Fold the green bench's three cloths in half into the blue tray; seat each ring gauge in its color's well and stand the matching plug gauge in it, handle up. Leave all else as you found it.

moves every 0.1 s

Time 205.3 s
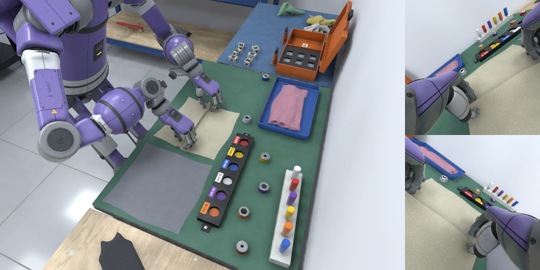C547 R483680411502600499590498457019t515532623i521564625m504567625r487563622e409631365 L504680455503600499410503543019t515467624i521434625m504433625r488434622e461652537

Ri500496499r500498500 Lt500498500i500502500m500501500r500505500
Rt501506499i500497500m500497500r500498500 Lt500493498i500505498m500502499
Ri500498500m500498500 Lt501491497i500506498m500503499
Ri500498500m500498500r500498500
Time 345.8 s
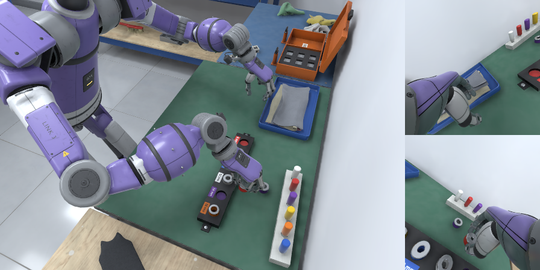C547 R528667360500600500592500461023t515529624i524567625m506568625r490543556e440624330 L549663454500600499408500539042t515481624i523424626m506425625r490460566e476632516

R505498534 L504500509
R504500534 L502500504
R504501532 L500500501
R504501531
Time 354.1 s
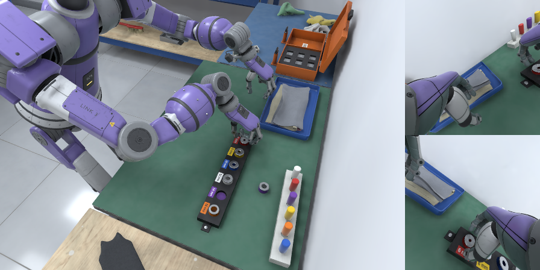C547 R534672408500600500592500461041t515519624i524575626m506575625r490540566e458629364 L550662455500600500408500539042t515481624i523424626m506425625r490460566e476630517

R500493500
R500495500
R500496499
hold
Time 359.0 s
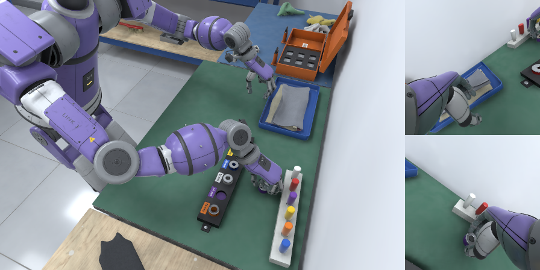C547 R544678364500600500592500461027t515527624i523569625m506568625r490540566e451625344 L550663455500600500408500539042t515481624i523424626m506425625r490460566e476630517

Rt500501500i501499500m500498500r500500501
Rt500501500m500501500r500500501
Rt500506499i500498500m500498500r500500499
Rt501513497i499495499m500495499r500500497
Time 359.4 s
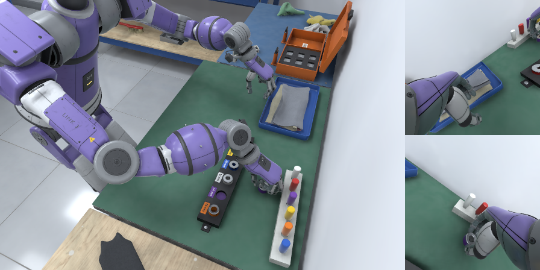C547 R544678364500600500592500461025t515528624i524568625m506568625r490540565e451625344 L550662455500600500408500539042t515481624i523424626m506425625r490460566e476630517

Rm500495498r500500497
Rt501513497i499493499m500494498r500500497
Rt501512497r500500497
Rm500494498r500500497
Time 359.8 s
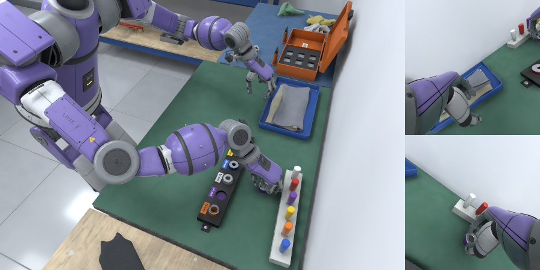C547 R544678364500600500592500461023t515529624i524568625m506567625r490540561e451625344 L550662455500600500408500539042t515481624i523424626m506425625r490460566e476630517

Ri499493498r500501497
hold
hold
Rr500501498
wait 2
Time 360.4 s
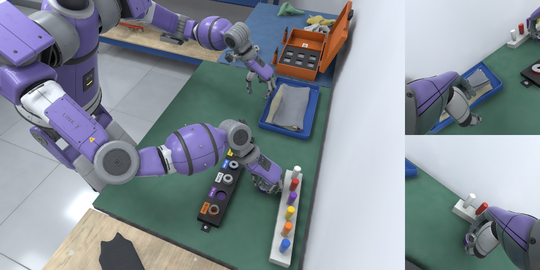C547 R544678364500600500592500461023t515529624i523568625m506567625r490542556e451625344 L550662455500600500408500539042t515481624i523424626m506425625r490460566e476630517

Rr500501499
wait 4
R500499500
R500498500
R500496500
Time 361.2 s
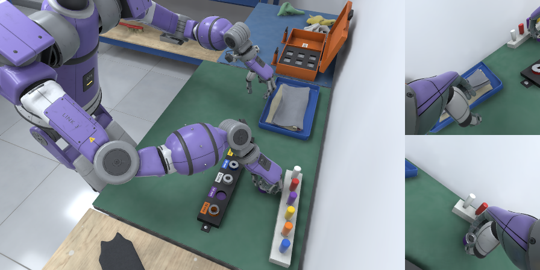C547 R544678364500600500592500461023t515529624i523568625m506567625r490543556e451625344 L550663455500600500408500539042t515481624i523424626m506425625r490460566e476630517

R500495500
R500495500
R500495500
R499494500
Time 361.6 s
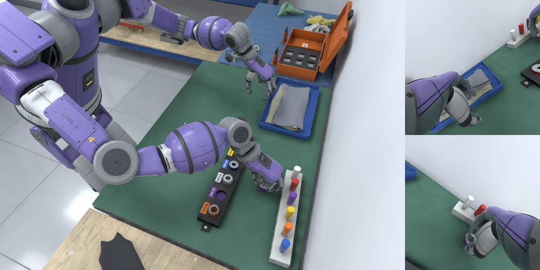C547 R544676364500600500592500461023t515529624i523568625m506567625r490543556e451624344 L550662455500600500408500539042t515481624i523424626m506425625r490460566e476630517

R498493500
R498492500
R498492499
R497492499
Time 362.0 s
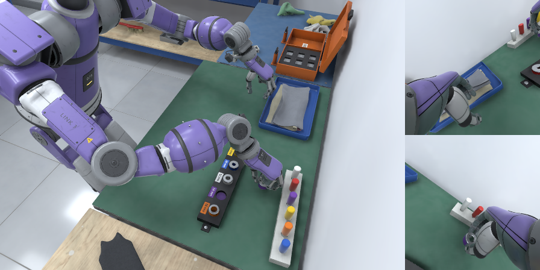C547 R543672364500600500592500461023t515529624i523568625m506567625r490543556e451624343 L550662455500600500408500539042t515481624i523424626m506425625r490460566e476630517

R495492499
R493493498
R488495497
R484497496e489500486
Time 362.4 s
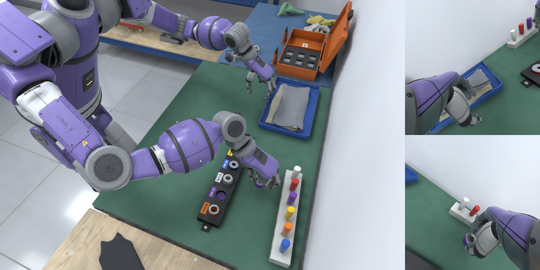C547 R540670363500600500592500461023t515529624i523568625m506567625r490543556e449624340 L550663455500600499408500539042t515481624i523424626m506425625r490460566e476630517

R480498495
R479499494
R478499494
R478499494
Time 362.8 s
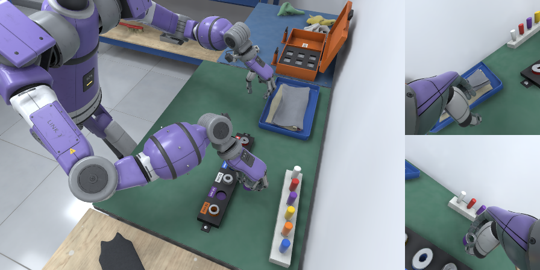C547 R531669361500600500592500461023t515529624i523568625m506567625r490543556e442625333 L550662455500600499408500539042t515481624i523424626m506425625r490460566e476630517

R477500495
R477500495
R478500494
R478499494
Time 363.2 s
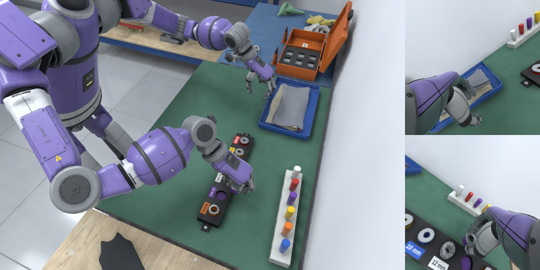C547 R522669358500600500592500461023t515529624i523568625m506567625r490543556e435626328 L550662455500600499408500539042t515481624i523424626m506425625r490460566e476630517

R479500495
R482500496e486497490
R486502497
R490503498
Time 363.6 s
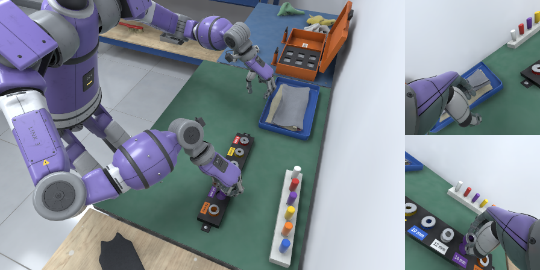C547 R514670357500600500592500461023t515529624i523568625m506567625r490543556e428625324 L550662455500600499408500539042t515481624i523424626m506425625r490460566e476630517

R494504499
R496504499
R497504500
R497503500
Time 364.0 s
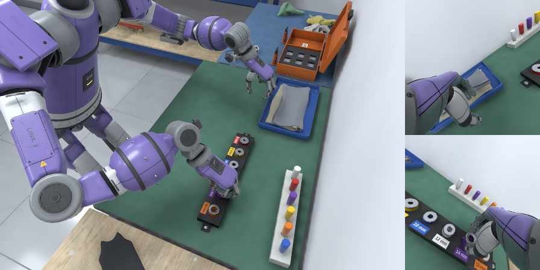C547 R512671356500600500592500461023t515529624i523568625m506567625r490543556e426626323 L550663455500600500408500539042t515481624i523424626m506425625r490460566e476630517

R498502500
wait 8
R500500500
R500501500
R500502500
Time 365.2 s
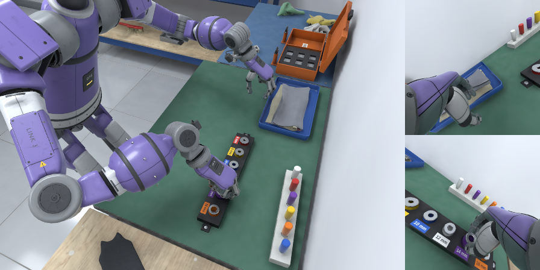C547 R512672356500600500592500461023t515529624i523568625m506567625r490543556e426626323 L550662455500600500408500539042t515481624i523424626m506425625r490460566e476630517

R500502500
R500502500
R500502500
R500502500
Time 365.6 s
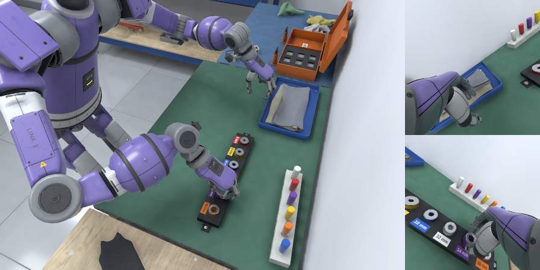C547 R512673356500600500592500461023t515529624i523568625m506567625r490543556e426627323 L550663455500600500408500539042t515481624i523424626m506425625r490460566e476630517

R500502500
R500502500
R500502500
R500502500
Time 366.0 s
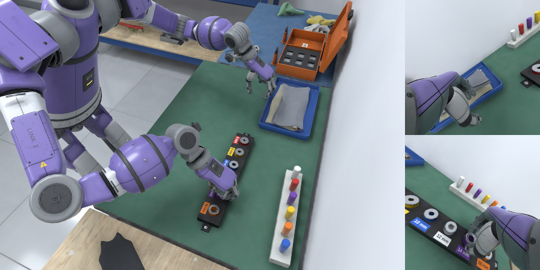C547 R512674356500600500592500461023t515529624i523568625m506567625r490543556e426627324 L550662455500600500408500539042t515481624i523424626m506425625r490460566e476630517

R500502500t502512496
R500502500
R500502500
R500502500
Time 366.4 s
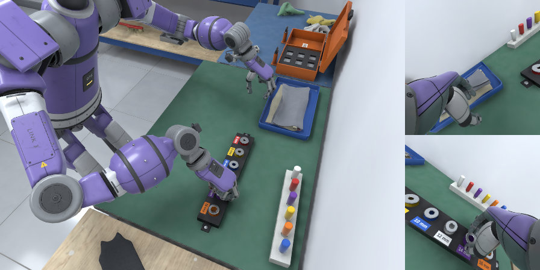C547 R512675356500600500592500461023t516529624i523568625m506566625r490543556e426627324 L550662455500600500408500539042t515481624i523424626m506425625r490460566e476630517

R500502500
hold
hold
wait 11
Rt500506499i500496499m500497499
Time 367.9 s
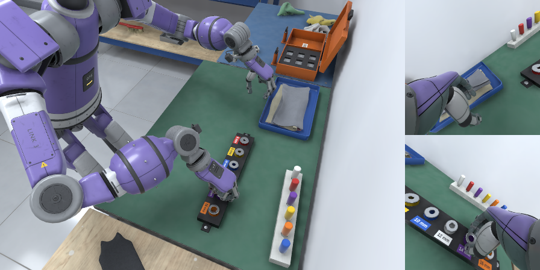C547 R512675356500600500592500461023t516529624i523568625m506566625r490543556e425628324 L550663455500600500408500539042t515481624i523424626m506425625r490460566e476630517

Rt500501500i500499500m500499500
Rt500499500i500501500m500501500
Rt500499500i500502500m500502500
hold
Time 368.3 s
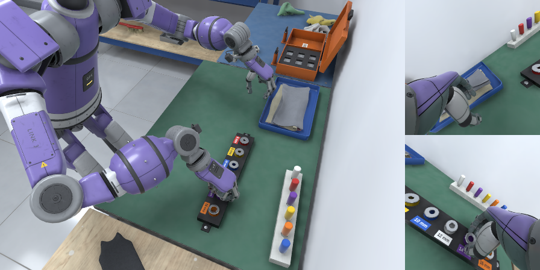C547 R512675356500600500592500461027t516527624i524570625m506568625r490543556e425628324 L550662455500600500408500539042t515481624i523424626m506425625r490460566e476630517

hold
Rt500497500i500503500m500503500
Ri500502500
Rt500497500r500500501
Rt500497500m500501500r500499505
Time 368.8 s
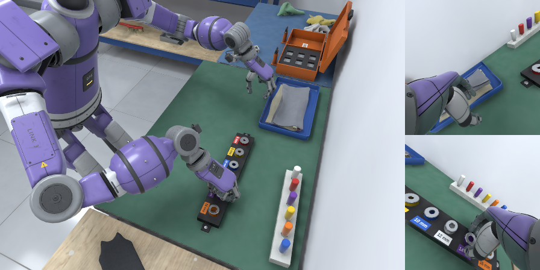C547 R512675356500600500592500461032t516524624i524572625m506571625r490543556e425628324 L550663455500600500408500539042t515481624i523424626m506425625r490460566e476630517

Rt500496500i500503500m500503500r500497506
Rt499496500r500498507
Rr500499505
hold
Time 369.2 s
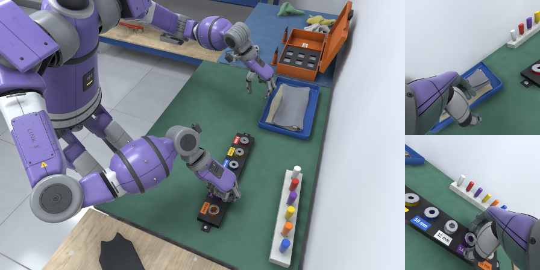C547 R512675356500600500592500461039t515520624i524574625m506574625r490540564e425628324 L550662455500600500408500539042t515481624i523424626m506425625r490460566e476630517

Rt500498500m500501500r500500502
R500499500
R500497500
R500495500
R500493500
